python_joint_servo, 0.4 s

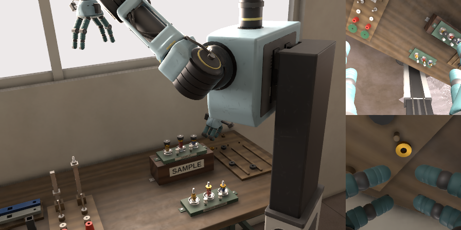R joints 37 69 -82 92 58 -37 -61, 411 -388 65, 24 3 -97, -11 99 1, 21, tips 19 -19 109, 19 18 109, -19 18 109, -19 -18 109. L joints 131 5 -128 43 -40 101 -62, 560 114 606, 0 0 -100, 0 -100 0, 112, tips 19 66 131, 19 -66 131, -19 -66 131, -19 66 131. Torso joints 833. Base. Camera -323 847 777, 57 -73 -37, -80 -59 -5
right.servo_j([0.643, 1.209, -1.424, 1.601, 1.012, -0.650, -1.056])
right.gripper.move(0.021)
right.move_thumb(0.019, -0.019, 0.109)
right.move_index(0.019, 0.018, 0.109)
right.move_middle(-0.019, 0.018, 0.109)
right.move_ring(-0.019, -0.018, 0.109)
left.servo_j([2.291, 0.094, -2.242, 0.755, -0.694, 1.762, -1.077])
left.gripper.move(0.112)
left.move_thumb(0.019, 0.066, 0.131)
left.move_index(0.019, -0.066, 0.131)
left.move_middle(-0.019, -0.066, 0.131)
left.move_ring(-0.019, 0.066, 0.131)
torso.move(0.833)
base.move(0.000, 0.000, 0.000)

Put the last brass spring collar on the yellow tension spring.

right.servo_j([0.640, 1.187, -1.426, 1.569, 1.013, -0.640, -1.072])
right.move_middle(-0.019, 0.018, 0.108)
right.move_ring(-0.019, -0.018, 0.108)
left.servo_j([2.290, 0.094, -2.242, 0.753, -0.694, 1.763, -1.077])
